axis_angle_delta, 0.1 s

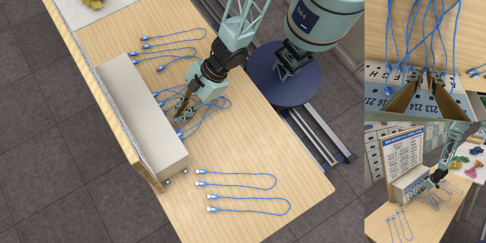R 848 119 89, 55 2 -83, -2 100 0, 15. Camera 1017 463 1093, -15 -30 -94, -86 51 -2

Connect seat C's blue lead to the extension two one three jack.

position: -0.5 1.2 4.0; rotation: -0.03 -0.98 -0.20 5.0; gripper: 0.0
